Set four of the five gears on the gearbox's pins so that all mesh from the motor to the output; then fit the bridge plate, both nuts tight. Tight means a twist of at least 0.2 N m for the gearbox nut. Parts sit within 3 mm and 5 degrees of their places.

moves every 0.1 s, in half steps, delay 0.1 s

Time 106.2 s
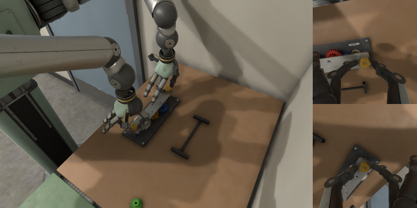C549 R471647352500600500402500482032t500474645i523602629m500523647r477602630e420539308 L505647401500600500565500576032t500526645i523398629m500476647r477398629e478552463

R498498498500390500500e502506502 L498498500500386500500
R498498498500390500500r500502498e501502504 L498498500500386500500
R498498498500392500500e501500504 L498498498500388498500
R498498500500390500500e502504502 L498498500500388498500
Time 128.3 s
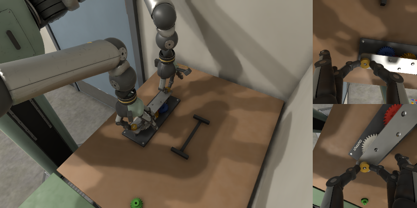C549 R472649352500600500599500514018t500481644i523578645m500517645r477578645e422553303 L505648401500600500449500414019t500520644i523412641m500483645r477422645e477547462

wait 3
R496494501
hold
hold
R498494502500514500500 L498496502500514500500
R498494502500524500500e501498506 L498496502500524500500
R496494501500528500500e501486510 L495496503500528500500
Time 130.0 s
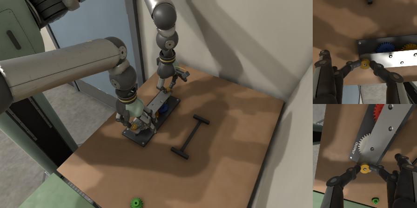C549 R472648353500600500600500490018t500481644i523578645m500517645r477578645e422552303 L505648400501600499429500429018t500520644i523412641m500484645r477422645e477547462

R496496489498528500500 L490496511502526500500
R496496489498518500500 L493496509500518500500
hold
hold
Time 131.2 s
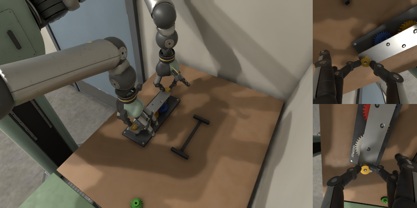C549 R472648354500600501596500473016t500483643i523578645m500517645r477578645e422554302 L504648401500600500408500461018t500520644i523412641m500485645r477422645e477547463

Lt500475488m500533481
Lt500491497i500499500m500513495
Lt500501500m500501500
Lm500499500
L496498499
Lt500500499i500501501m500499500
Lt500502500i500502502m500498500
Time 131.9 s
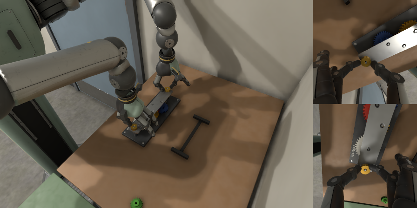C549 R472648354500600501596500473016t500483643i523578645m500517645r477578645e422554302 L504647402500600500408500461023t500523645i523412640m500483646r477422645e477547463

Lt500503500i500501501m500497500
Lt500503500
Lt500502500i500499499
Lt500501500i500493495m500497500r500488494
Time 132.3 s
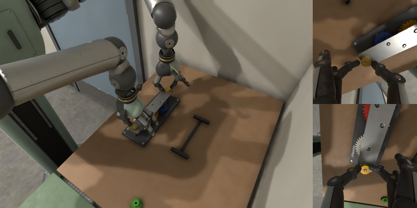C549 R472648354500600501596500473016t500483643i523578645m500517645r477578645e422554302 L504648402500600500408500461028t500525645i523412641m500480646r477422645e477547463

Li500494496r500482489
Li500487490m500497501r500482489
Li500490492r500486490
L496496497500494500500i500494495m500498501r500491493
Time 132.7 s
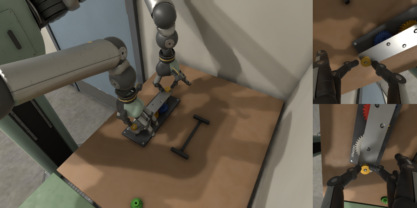C549 R472648354500600501596500473016t500483643i523578645m500517645r477578645e422554302 L504648402500600500408500461031t500526645i523406636m500477646r477405635e477547463

L496496497500456498500i500496497
L497498495500414498500i500496497r500497497
L497498495500396498500
L499496496500392498500i500496496e502504500
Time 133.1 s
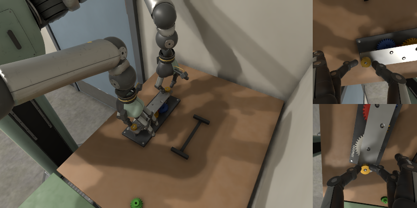C549 R472648354500600501596500473016t500483643i523578645m500517645r477578645e422554302 L505648401500600500433500426032t500526645i523402633m500476647r477399631e477548463

L496496497498394498500i500496496r500497497
L494496497498400498500
L494498499500434500500
L496498499500470500500
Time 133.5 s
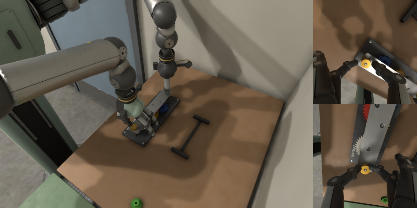C549 R472648354500600501596500473016t500483643i523578645m500517645r477578645e422554302 L504647401500600500502500400032t500526645i523402633m500476647r477400632e477550463

hold
hold
L496496497
hold
L495496495
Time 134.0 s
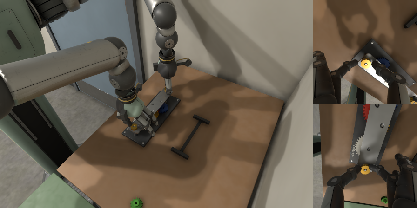C549 R472648354500600501596500473016t500483643i523578645m500517645r477578645e422554302 L505647401500600500509500400032t500526645i523402633m500476647r477400632e477550464

hold
hold
L496496497
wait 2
Lt500497500m500504500r500497498
Lt500494500m500507500
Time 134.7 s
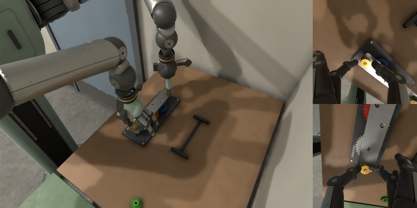C549 R472648354500600501596500473016t500483643i523578645m500517645r477578645e422554302 L504647401500600500508500400032t500526645i523402633m500476647r477400632e477550463

L496498499t500491501m500510500
Lt500491501m500505500
Lt500499500m500502499
L496498499502500500500t500488495i500497498m500520491r500503502
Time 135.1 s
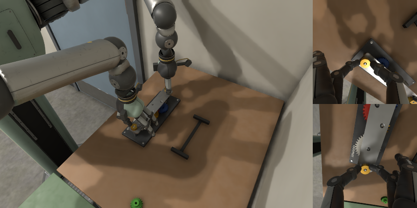C549 R472648354500600501596500473016t500483643i523578645m500517645r477578645e422554302 L504647401500600500508499400023t500521646i523402633m500481647r477398629e477550463

Lt500477488i500501500m500537479r500506505
Lt500470483i500504503m500544471r500506505
Lt500469482i500506505m500544470r500506505
Li500506505r500506505
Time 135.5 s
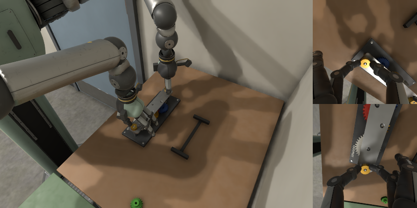C549 R472648354500600501596500473016t500483643i523578645m500517645r477578645e422554302 L504647401500600500508500400019t500520645i523403633m500483646r477402633e478550463

Li500507505m500544470r500507505
Lr500507504
Lt500470484r500507504
Li500504502r500507504
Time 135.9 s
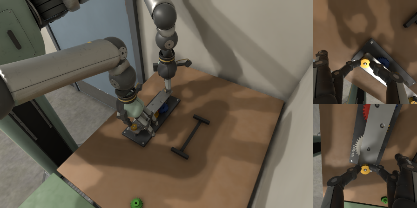C549 R472648354500600501596500473016t500483643i523578645m500517645r477578645e422554302 L504648401500600500508500400019t500520644i523410639m500483646r477410639e478550463

Li500505503r500507504
L498496500500502500500i500505503r500507504
L498496500500512500500i500505503r500506503
L498496500500522500500
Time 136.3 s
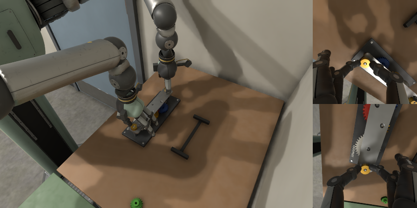C549 R472648354500600501596500473016t500483643i523578645m500517645r477578645e422554302 L504648401500600500508500400019t500520644i523415642m500483646r477418643e478550463

L496496499500526500500
L496496499500526500500e500492498
L496496499500518500500
hold
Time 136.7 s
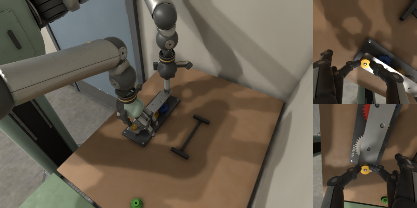C549 R472648354500600501596500473016t500483643i523578645m500517645r477578645e422554302 L504648401500600500490500400019t500520644i523418644m500484646r477421645e478549463

hold
L496496499500512498500
L498496500500524498500
L498496500500530500500
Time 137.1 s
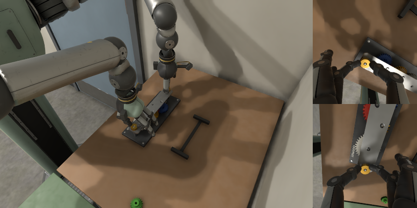C549 R472648354500600501596500473016t500483643i523578645m500517645r477578645e422554302 L504648401500600500485500401019t500520644i523418644m500484646r477421645e478549462

L496496499500528500500
L494496499500520500500
hold
hold
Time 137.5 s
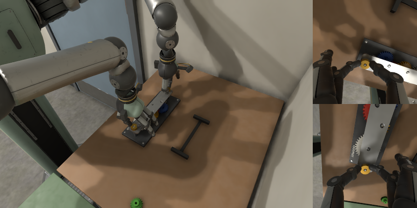C549 R472648354500600501596500473016t500483643i523578645m500517645r477578645e422554302 L505648401500600500468500405018t500519644i523418644m500484645r477421645e478549462

L490496501500514500500
L490496502500524500500
L490496502500528502500
L487496504502528502500
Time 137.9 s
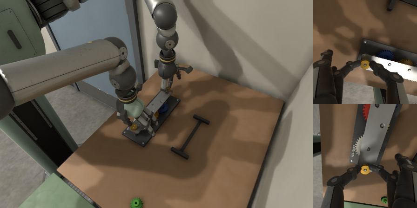C549 R472648354500600501596500473016t500483643i523578645m500517645r477578645e422554302 L505648400501600500460500408018t500520644i523418644m500484645r477421645e477549463

L487496504502520500500
hold
hold
Rt500522489m500465480 Lt500477489m500534480r500501500
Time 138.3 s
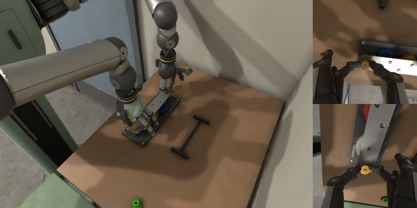C549 R472648354500600501596501473016t500482643i523578645m500516645r477578645e422554302 L506647400501600500449500414017t500519644i523418644m500485645r477421645e478549463

Rt500508497m500487495 Lt500492497m500513495
Rt500499500m500500501 Lt500501500m500500501r500499500
Rm500501500 Lm500499500r500499500
L487498504
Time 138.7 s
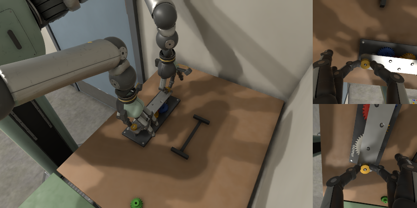C549 R472648353500600501596500473021t500480644i523578645m500519646r477578645e422554302 L505647401501600500449501414022t500522644i523418644m500482646r477421645e477549463

Rt500500499m500499499 Lt500500499m500501499
Rt500498500m500500499 Lt500502500m500500499
Rt500493500i500508496m500505499r500508496 Lt500507500i500493496m500494499r500492496
Rt500487501i500514493m500511500r500513493 Lt500513501i500488493m500488500r500486492
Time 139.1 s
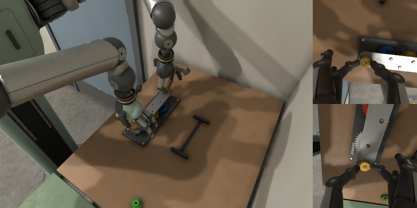C549 R471648352500600500596500473024t500479644i523578645m500520646r477578645e422553302 L504647401500600500448500414024t500523644i523418644m500481646r477421645e477549463

Rt500486501i500514492m500512501r500518490 Lt500513500i500488492m500486500r500483489
Rt500491501i500513491m500508501r500516490 Lt500508501i500490493m500491501r500485489
Rt500496500i500512491r500511492 Lt500503500i500492494r500489492
Rr500506494 Li500492493r500493494
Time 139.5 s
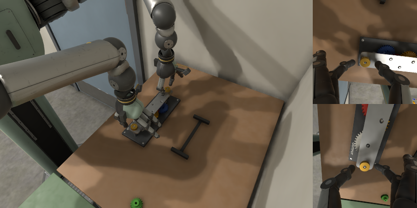C549 R471648352500600500596500473047t500467645i523594636m500531647r477597634e422554302 L504647401500600500448500414048t500534645i523405636m500468646r477403634e477549463

Ri500506495 Li500494495r500496497
Ri500503498r500504496
Rr500502498 Li500496496
Rr500505496 Li500498498
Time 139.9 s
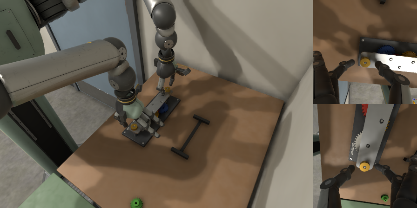C549 R471648352500600500596500473048t500466645i523602630m500532647r477598633e422554302 L504647401500600500448500414049t500534645i523399631m500468647r477397629e477549463

Li500498498
R496494499 L496492499i500497497
R492470499 L494466499500498500500
R486446498500498500500e492456497 L492438501500494500500
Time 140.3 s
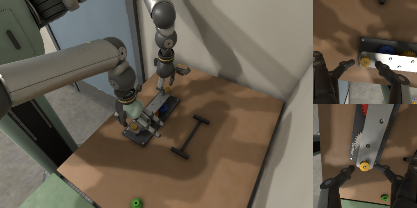C549 R471647352500600500596500473048t500466645i523602629m500532647r477601631e422553302 L504646401500600500448500414049t500534645i523400631m500468647r477398629e477549463

R478438497500484500500e486434496 L490438502500474500500
R473446494500470500500e485444492 L488452502500456500500
R473458494500460500500 L488464500500448500500e496486501
R477470494500454500500 L490470499500446500500
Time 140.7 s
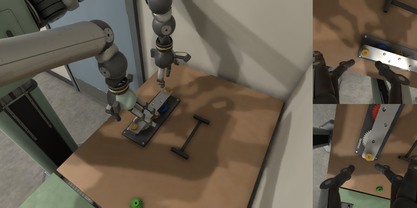C549 R467635351500600500599500488048t500466645i523602629m500532647r477602630e419542300 L502635402500600500469500405049t500534645i523400631m500468647r477398629e475546466

R479474495500452502500 L490472501500446500500
R478478497500452502500 L488474502500446500500e496488499
R478478497500454500500 L488474502500446498500e494478499
R477478494500454500500 L486470502500446498500e494482501
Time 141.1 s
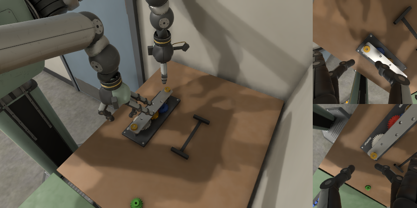C549 R463630350500600500597500524048t500466645i523602629m500532647r477602630e416536297 L500629402500600500510500401049t500534645i523400631m500468647r477398629e474544467

R475478494500452500500 L481466503500446500500e494486501
R473478494500452500500 L481468505500450500500e490476502
R469476493500454500500 L486480502500468500500e494482501
R464476495500458500500 L494490499
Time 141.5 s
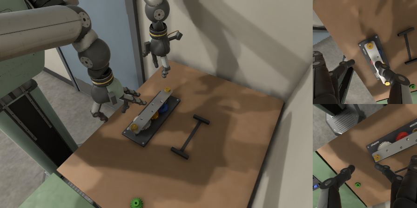C549 R458626349500600500582500557048t500466645i523602629m500532647r477602630e413530295 L497623402500600500547500412049t500534645i523400631m500468647r477398629e471540469

R477486494500474500500
L498498500
hold
R498498500
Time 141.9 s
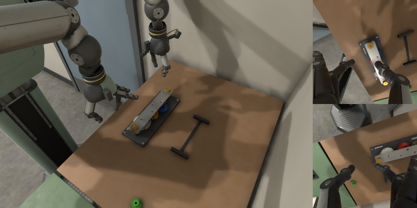C549 R454623348500600500572500569048t500466645i523602629m500532647r477602630e411527292 L497622402500600500548500412049t500534645i523400631m500468647r477398629e471539469

hold
hold
L496498499
R498500498
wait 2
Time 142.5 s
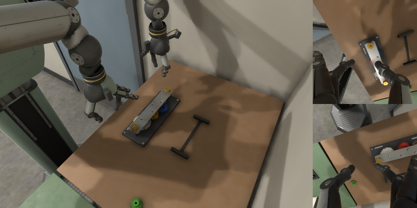C549 R454623348500600500572500569048t500466645i523602629m500532647r477602630e411527292 L497622402500600500548500412049t500534645i523400631m500468647r477398629e471539469

hold
hold
hold
R496498499
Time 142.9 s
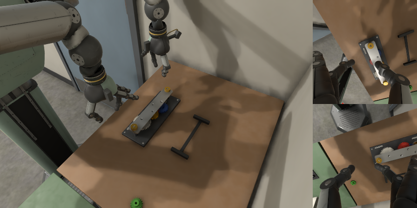C549 R454623348500600500572500569048t500466645i523602629m500532647r477602630e411527292 L497622403500600500548500412049t500534645i523400631m500468647r477398629e471539469

hold
hold
hold
hold
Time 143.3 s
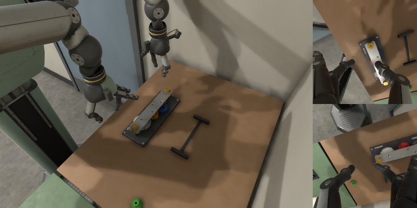C549 R454623348500600500572500569048t500466645i523602629m500532647r477602630e411527292 L497622402500600500548500412049t500534645i523400631m500468647r477398629e471539469

done
